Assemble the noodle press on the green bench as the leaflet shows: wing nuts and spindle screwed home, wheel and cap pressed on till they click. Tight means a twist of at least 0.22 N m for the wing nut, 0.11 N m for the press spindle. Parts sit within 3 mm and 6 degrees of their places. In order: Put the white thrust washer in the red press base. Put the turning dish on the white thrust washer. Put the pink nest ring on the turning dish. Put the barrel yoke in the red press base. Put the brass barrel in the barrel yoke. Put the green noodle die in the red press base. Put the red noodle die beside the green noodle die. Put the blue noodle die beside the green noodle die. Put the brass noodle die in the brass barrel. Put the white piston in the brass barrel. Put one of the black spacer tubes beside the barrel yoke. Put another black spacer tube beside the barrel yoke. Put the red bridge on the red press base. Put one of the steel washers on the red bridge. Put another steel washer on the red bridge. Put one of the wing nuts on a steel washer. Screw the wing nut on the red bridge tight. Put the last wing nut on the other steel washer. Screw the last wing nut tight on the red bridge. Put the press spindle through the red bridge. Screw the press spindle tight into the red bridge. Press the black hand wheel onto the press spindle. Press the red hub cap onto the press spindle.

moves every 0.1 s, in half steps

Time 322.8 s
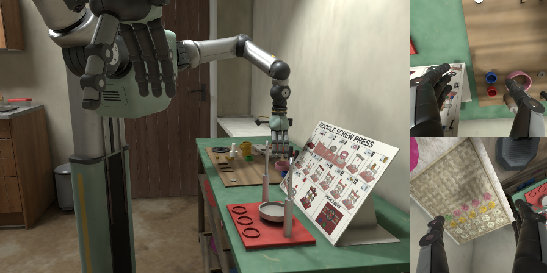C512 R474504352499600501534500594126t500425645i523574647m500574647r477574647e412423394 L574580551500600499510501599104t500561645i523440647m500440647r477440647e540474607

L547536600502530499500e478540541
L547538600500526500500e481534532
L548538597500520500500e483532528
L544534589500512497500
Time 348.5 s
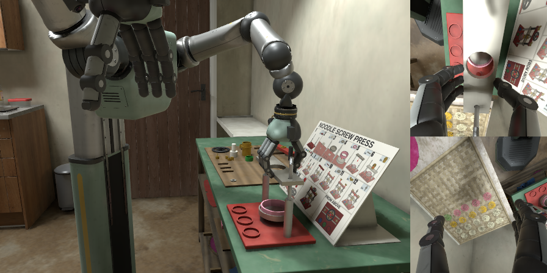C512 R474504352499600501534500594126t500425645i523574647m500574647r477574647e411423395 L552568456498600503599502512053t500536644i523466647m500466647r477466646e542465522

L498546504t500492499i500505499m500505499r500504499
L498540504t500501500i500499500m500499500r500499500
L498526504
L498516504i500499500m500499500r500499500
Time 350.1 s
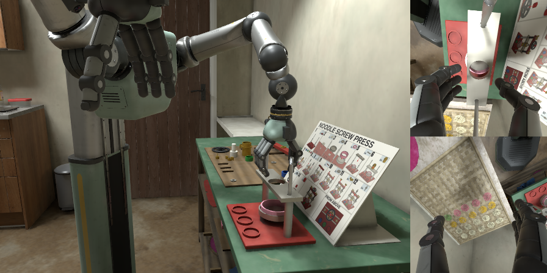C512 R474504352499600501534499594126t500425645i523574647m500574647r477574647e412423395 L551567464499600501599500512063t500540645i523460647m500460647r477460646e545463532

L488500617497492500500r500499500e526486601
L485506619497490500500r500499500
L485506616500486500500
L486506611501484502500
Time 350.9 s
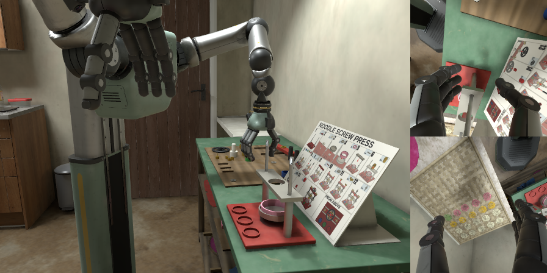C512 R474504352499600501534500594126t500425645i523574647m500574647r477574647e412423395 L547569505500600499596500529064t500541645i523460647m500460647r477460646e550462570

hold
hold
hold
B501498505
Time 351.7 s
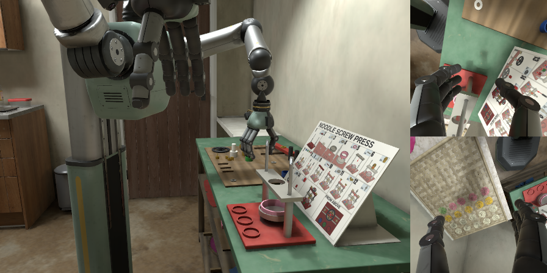C512 R490504351499600500524500597126t500425645i523574647m500574647r477574647e424423387 L547569511500600500593500538064t500541645i523460647m500460647r477460646e544462576

B507483542
B504489526
hold
hold
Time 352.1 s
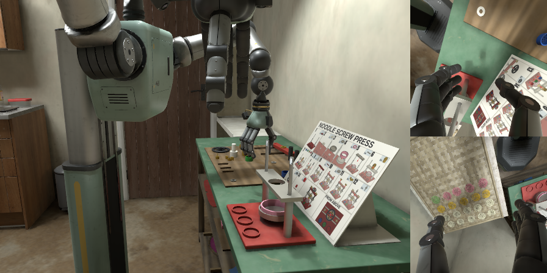C512 R504504350499600501516499599126t500425645i523574647m500574647r477574647e434423382 L547569515500600500589501546064t500541645i523460647m500460647r477460646e538462580

hold
hold
hold
hold
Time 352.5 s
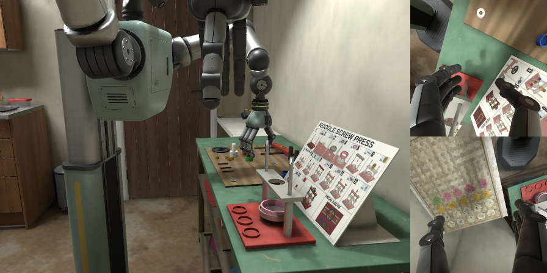C512 R503504351499600500516500599126t500425645i523574647m500574647r477574647e434423382 L547569515500600500589500546064t500541645i523460647m500460647r477460646e538462580

hold
hold
hold
hold
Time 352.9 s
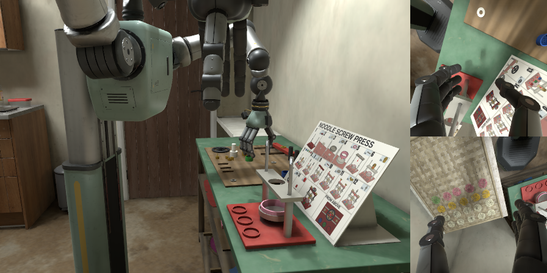C512 R503504351499600501516500599126t500425645i523574647m500574647r477574647e434423382 L547569515500600500589500546064t500541645i523460647m500460647r477460646e538462580

L501502524
L501504552
L501508582500496500500
L503510603500492500500
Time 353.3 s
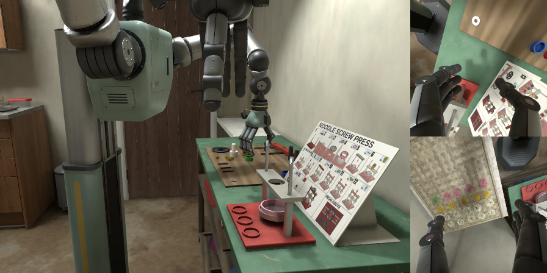C512 R503504351499600501516499599126t500425645i523574647m500574647r477574647e434423382 L548570525500600500589500547064t500541645i523460647m500460647r477460646e535463589

L504512615500488500500
L505512616500484500500e447536600
L505512616500480500500e439536596
L506512618500476500500e434530585
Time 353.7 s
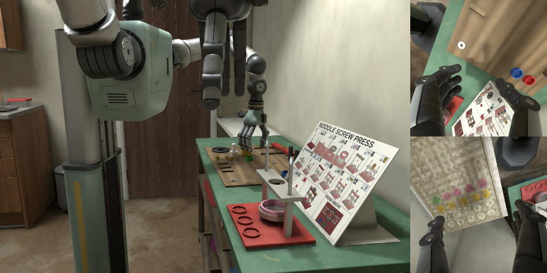C512 R503504351499600501516500599126t500425645i523574647m500574647r477574647e434423382 L549573550500600499582501557064t500541645i523460647m500460647r477460646e523469611

L505512619502472499500e429526578
L503512618502470499500e427526570
L505512616502470499500
L507512615500470500500
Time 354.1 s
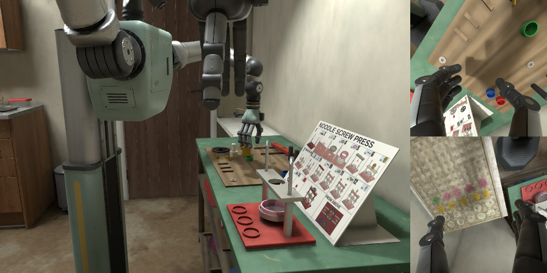C512 R503504351499600501516500599126t500425645i523574647m500574647r477574647e434423382 L551576576500600499568500573064t500541645i523460647m500460647r477460646e507476628

L505512616500470500500
L506512618502470499500
L505512616503474500500
L505512616503476500500
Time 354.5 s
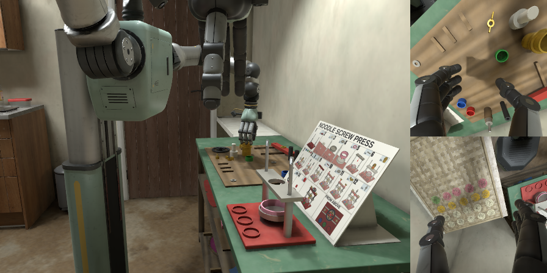C512 R503504351499600500516500599126t500425645i523574647m500574647r477574647e434423382 L553579602500600499550501586064t500541645i523460647m500460647r477460646e492483636

L507512615502478499500
L505512614502482499500
L505510604502490499500
L504508592502494499500
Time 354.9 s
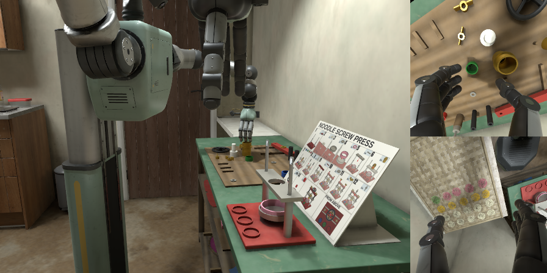C512 R503504351499600500516500599126t500425645i523574647m500574647r477574647e434423382 L554582627500600499539501592064t500541645i523460647m500460647r477460646e486487639

L504506575
L502504559
L502502539
L500502523
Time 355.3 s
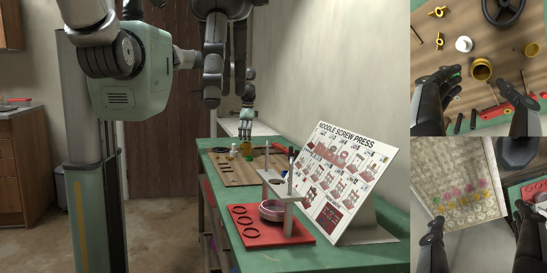C512 R503504351499600500516500599126t500425645i523574647m500574647r477574647e434423382 L555584641500600499537500593064t500541645i523460647m500460647r477460646e486488639

hold
L498498501
hold
hold
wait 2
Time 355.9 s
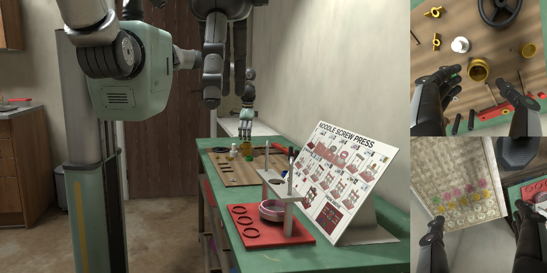C512 R503504351499600500516500599126t500425645i523574647m500574647r477574647e434423382 L555584642500600500537500593064t500541645i523460647m500460647r477460646e486488639

L498496497
L499496496
hold
hold
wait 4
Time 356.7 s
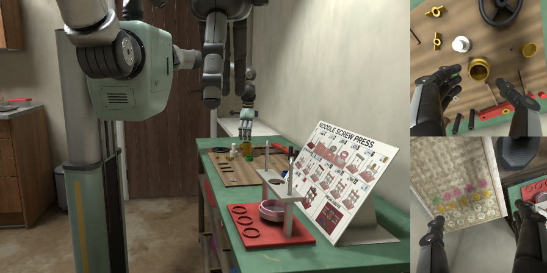C512 R503504351499600500516500599126t500425645i523574647m500574647r477574647e434423382 L556584642500600500537500593064t500541645i523460647m500460647r477460646e486488639

L496514501
L497530502
L498536504
L500532503t500498500i500502500m500502500r500502500
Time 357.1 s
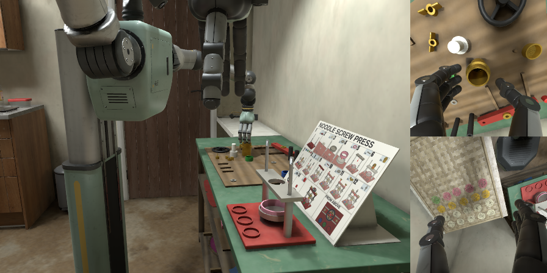C512 R503504351499600500516500599126t500425645i523574647m500574647r477574647e434423382 L555589642500600500537500593064t500541645i523460647m500460647r477460646e488488638

L497524500t500495500i500505500m500505500r500505500e510508497
L497514500t500491500i500508500m500508500r500509500e506510498
Lt500489500i500511500m500510500r500511500
Lt500496500i500503500m500503500r500503500
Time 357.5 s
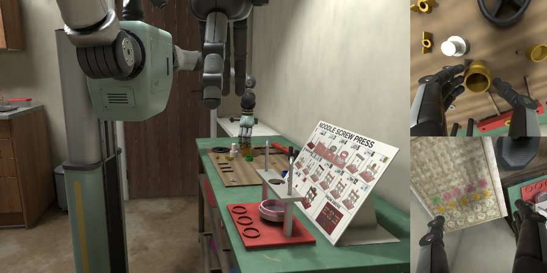C512 R503504351499600500516500599126t500425645i523574647m500574647r477574647e434423382 L555593642500600500537500593053t500536645i523465647m500465647r477466647e489489638

L499498498t500495499i500502499m500503499r500502499
Lt500491498i500503499m500505499r500503499
Lt500484496i500507498m500509498r500507499
Lt500482495i500509498m500510498r500508499
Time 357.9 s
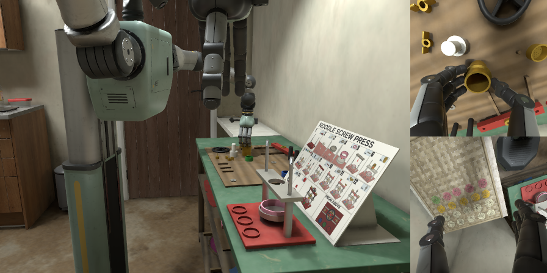C512 R503504351499600500516500599126t500425645i523574647m500574647r477574647e434423382 L555593642500600500537500593044t500530644i523470646m500468647r477470646e489489638

Lt500482494i500510498m500515497r500510498
Lt500483495i500509499m500520496r500508499
Lt500483495m500521496r500507499
hold
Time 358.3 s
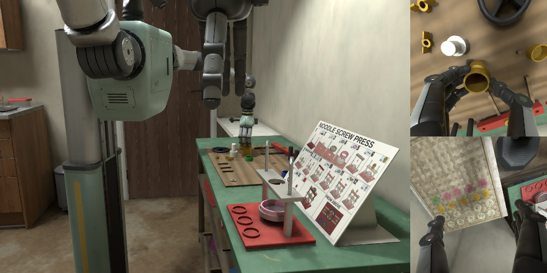C512 R503504351499600500516500599126t500425645i523574647m500574647r477574647e434423382 L555593642500600500537500593042t500527644i523477645m500467647r477477645e489489638

hold
hold
L498476494
L500454483
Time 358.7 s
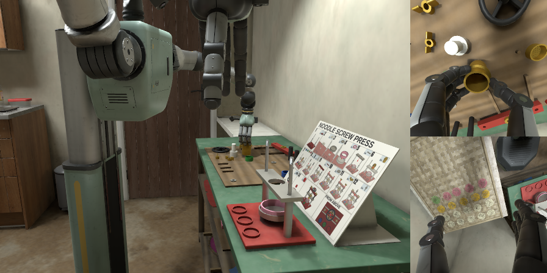C512 R503504352499600500516500599126t500425645i523574647m500574647r477574647e434423382 L556590641500600500537500593042t500527644i523478646m500468647r477478646e488489638

L504440452
L507432422
L508434401501502502500t500483495i500504499m500518496r500504499
L509440393500504503500
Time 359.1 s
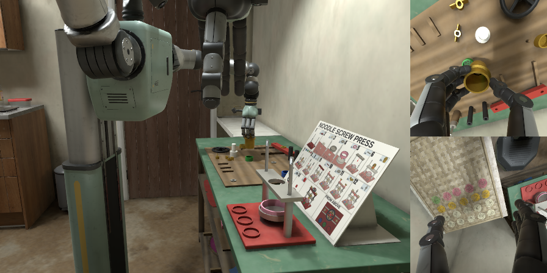C512 R503504351499600500516500599126t500425645i523574647m500574647r477574647e434423382 L557577624500600500538500592042t500527644i523478646m500468647r477477646e487488638

L511444389498506501500
L510448387500508500500r500503499
L509450386500508500500e551464474
L507450387498510501500t500484495e554458472
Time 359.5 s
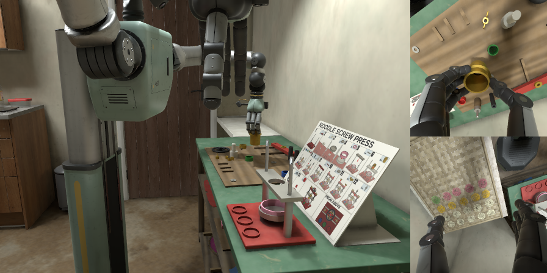C512 R503504351499600500516500599126t500425645i523574647m500574647r477574647e434423382 L560566599500600501544499590042t500527644i523477646m500468647r477477646e496482634

L507450387498512501500e558454464
L506454385498512501500e561438454
L507452387500512500500e559432448
L506452388500512500500e558438441
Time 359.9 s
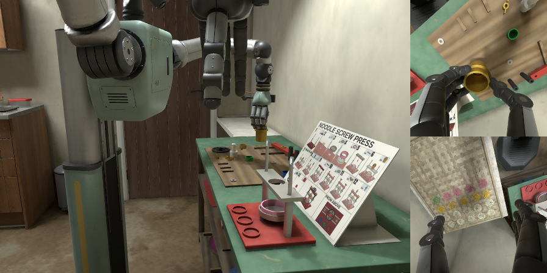C512 R503504351499600500516500599126t500425645i523574647m500574647r477574647e434423382 L561556574500600501552499585042t500527644i523477646m500468647r477477646e509470625

L502454386498514501500e555438434
L502452386497516500500e550438427
L500454387499514498500e548448424
L497456387500514500500e544446415
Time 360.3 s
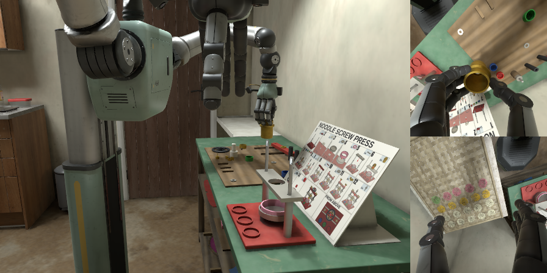C512 R503504351499600500516500599126t500425645i523574647m500574647r477574647e434423382 L562548552500600500560499580042t500527644i523477646m500468647r477477646e520457609

L495458386498516501500e538446411
L495456386497514500500e534458412
L493458388499514498500e531468412
L490460387500514500500e527472407
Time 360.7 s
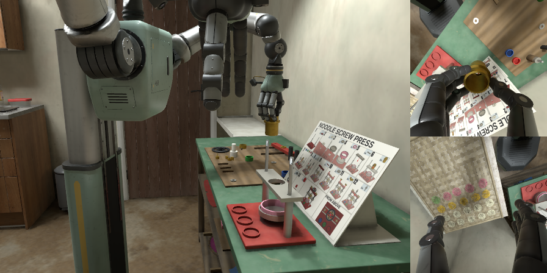C512 R503504351499600500516500599126t500425645i523574647m500574647r477574647e434423382 L561538523500600501570499572042t500527644i523477646m500468647r477477646e528447589

L487460387498512501500e517466402
L485462386497512500500e503458398
L485464386499512498500e500464397
L482468386499510498500e502480396
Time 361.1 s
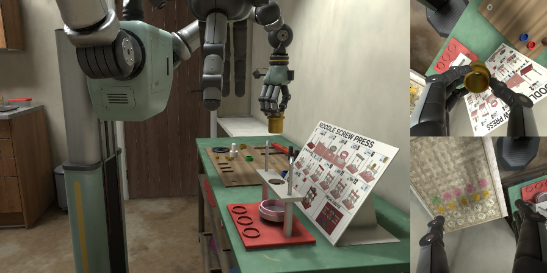C512 R503504351499600500516500599126t500425645i523574647m500574647r477574647e434423382 L558532500500600501575500566042t500527644i523477646m500468647r477477646e530439567

L481482384497510500500e503494395
L480498387498508501500
L481526394500506500500
L481556409499504498500
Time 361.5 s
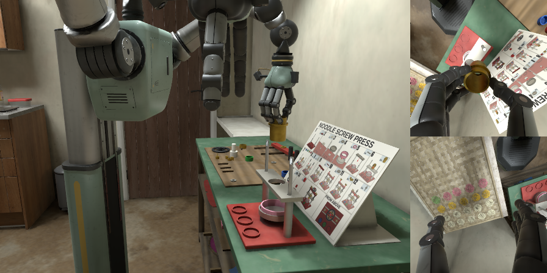C512 R503504351499600500516500599126t500425645i523574647m500574647r477574647e434423382 L554532475500600501579500561042t500527644i523477646m500468647r477477646e531440544

L486576435499504498500
L491582464
L495576486
L498560497
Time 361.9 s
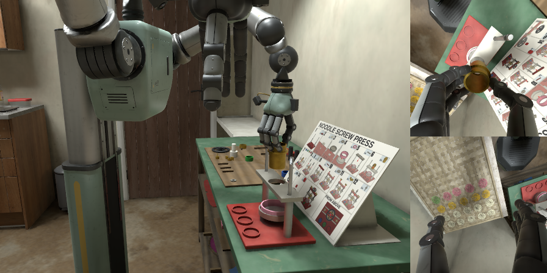C512 R503504351499600501516500599126t500425645i523574647m500574647r477574647e434423382 L552552464500600501580500560042t500527644i523477646m500468647r477477646e534451533

L498538501
L497522502
L497510502
hold
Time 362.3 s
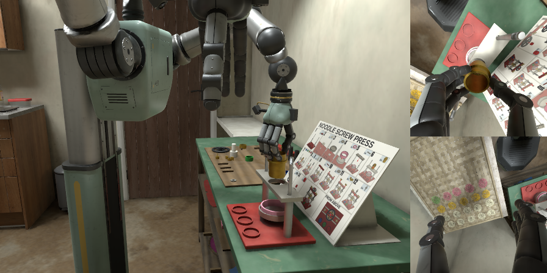C512 R503504351499600501516500599126t500425645i523574647m500574647r477574647e434423382 L552557464500600500580500560042t500527644i523477646m500468647r477477646e536455532

hold
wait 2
L498496504
L498496507
hold
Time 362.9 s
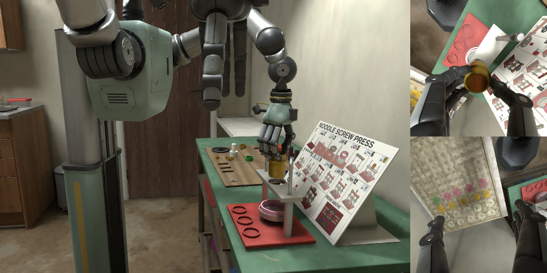C512 R503504351499600501516500599126t500425645i523574647m500574647r477574647e434423382 L552557464500600500580500560042t500527644i523477646m500468647r477477646e536455532

hold
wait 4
L497504500500500497500
L496510498504500495500
L495514496506500495500
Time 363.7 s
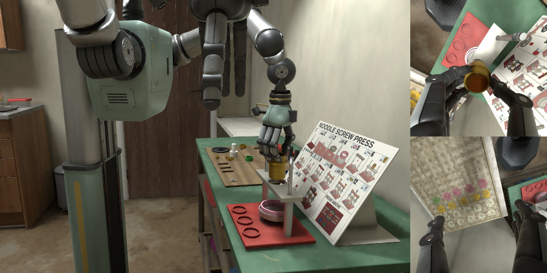C512 R503504351499600500516500599126t500425645i523574647m500574647r477574647e434423382 L552558464502600502580498560042t500527644i523477646m500468647r477477646e536456531

L495512496506500495500t500485496i500505498
L496510498
L496510501
L497506502
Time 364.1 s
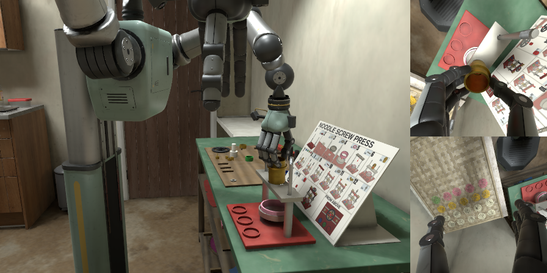C512 R503504351499600501516500599126t500425645i523574647m500574647r477574647e434423382 L551561463504600505580494560042t500527644i523478645m500468647r477477646e535458527

L497500502
L496498501497500500500
L496500501497500502500
L502504506493500508500
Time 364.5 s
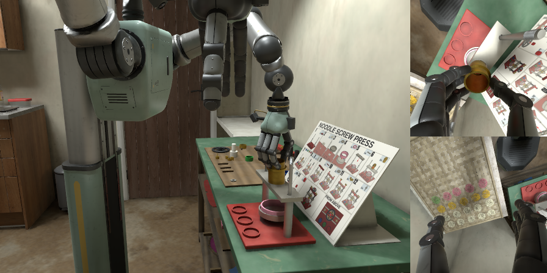C512 R503504351499600501516500599126t500425645i523574647m500574647r477574647e434423382 L551562463503600503580495560042t500527644i523478645m500468647r477477646e536458528

L507508510491500512500
L507506510493500508500
L502500506497500502500
hold
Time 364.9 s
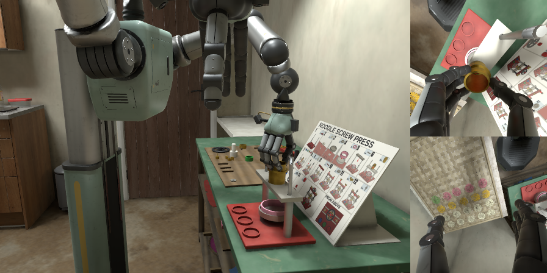C512 R503504351499600500516500599126t500425645i523574647m500574647r477574647e434423382 L552564464498600499580503560042t500527644i523478645m500468647r477477646e538461532

hold
hold
hold
L498510501
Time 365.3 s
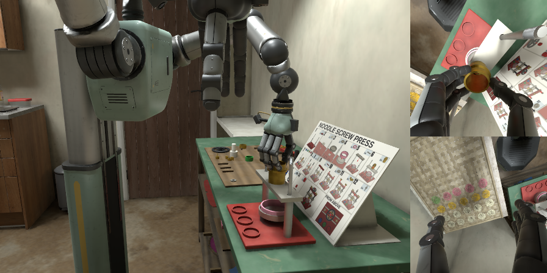C512 R503504351499600501516500599126t500425645i523574647m500574647r477574647e434423382 L552564464498600499580502560042t500527644i523478645m500468647r477477646e538461532

L498526501
L497534502
L497534502t500489497i500503499m500513497r500502500
L497524502t500496499i500501500m500505499r500501500
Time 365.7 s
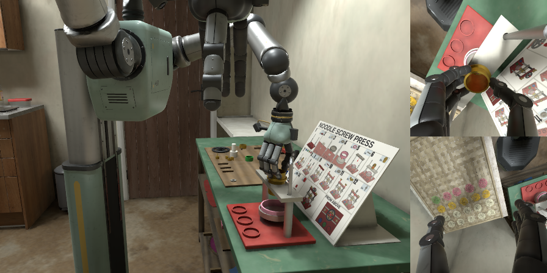C512 R503504351499600501516500599126t500425645i523574647m500574647r477574647e434423382 L552571464498600499580502560042t500527644i523478645m500468647r477477646e539465530

L497514502500500500500t500501500i500499500m500499500r500499500
hold
Lt500501500i500499500m500499500r500499500
Li500499500r500498500
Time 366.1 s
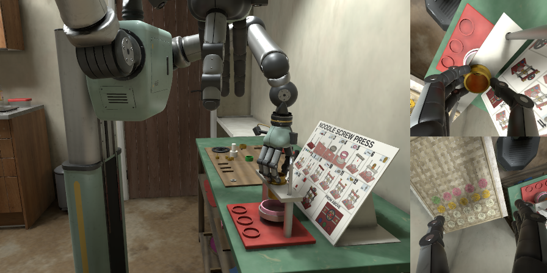C512 R503504351499600500516500599126t500425645i523574647m500574647r477574647e434423382 L552573464498600499580502560046t500530645i523476645m500466647r477476646e539467530

Lt500503500i500497500m500497500r500496500
Lt500507500i500490500m500494500r500490500
Lt500512500i500487501m500492500r500488501
Lt500508500m500495500
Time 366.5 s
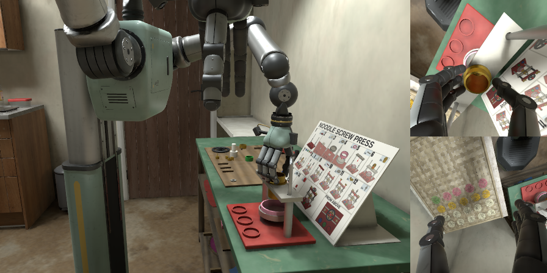C512 R503504351499600501516500599126t500425645i523574647m500574647r477574647e434423382 L552573464498600499580502560060t500537645i523466646m500460647r477466646e539467530

Lm500499499
hold
L500486503t500497500i500503500m500503500r500502500
L500462503i500503500m500505500r500503500
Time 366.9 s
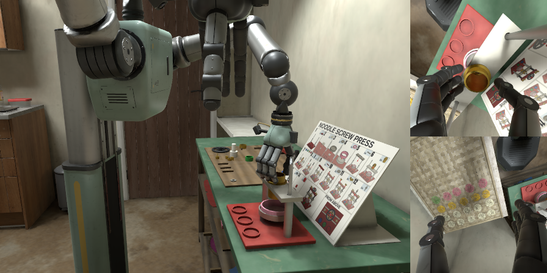C512 R503504351499600501516500599126t500425645i523574647m500574647r477574647e434423382 L552571464497600499580502560060t500538645i523464646m500461647r477464647e539466530

L497434510m500505500
L497408522i500501500m500501500r500501500e488440527
L498402547502496499500t500494500i500503500m500502500r500503500e486432548
L496412575500492497500t500499500i500501500m500501500r500501500
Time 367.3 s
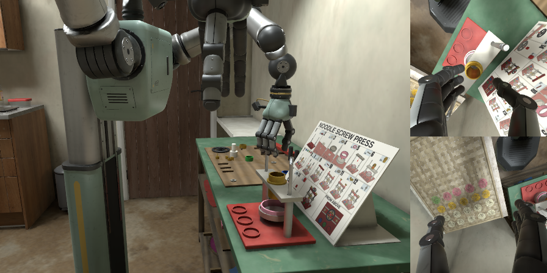C512 R503504351499600501516499599126t500425645i523574647m500574647r477574647e434423382 L552552471499600499579501562053t500535645i523467647m500464647r477466647e537454538

L497434600502490499500m500502500
L497456612502486499500i500499500r500499500
L497474620502482499500e491482607
L497488622501480502500e486490608
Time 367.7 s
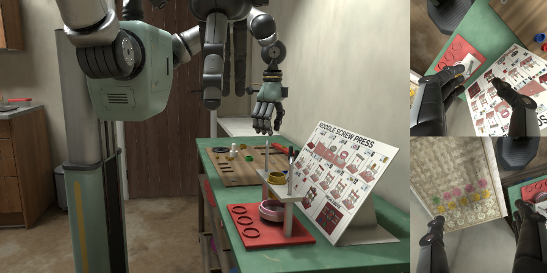C512 R503504351499600501516500599126t500425645i523574647m500574647r477574647e434423382 L552544495500600500571500570052t500535645i523466646m500466647r477466647e535447561

L495496624501478502500e482500609
L495502624500474500500e477508610
L497510622500474500500e472516606
L500516623501472502500e467520600
